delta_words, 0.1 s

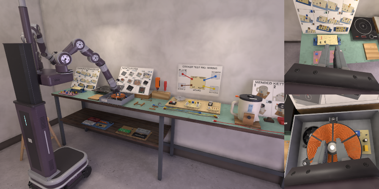R -258 511 1687, 19 76 62, 96 0 -29, 27. L -911 244 1889, 44 70 56, 79 -1 -61, 16. Base. Camera 575, 0 29 96, 100 1 0

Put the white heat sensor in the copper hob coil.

R right 0 open 15 L right 0 B500500500
